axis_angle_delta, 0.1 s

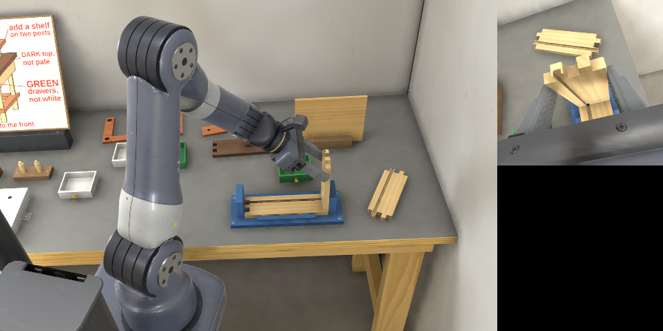R 430 -260 150, 20 -73 -66, -96 -26 0, 59. Base. Camera -421 -369 984, 68 23 -69, 25 -97 -6

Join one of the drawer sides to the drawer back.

position: 0.0 0.0 -0.3; rotation: -0.58 -0.81 -0.06 0.1; gripper: 5.0
base: 0.0 0.0 0.0
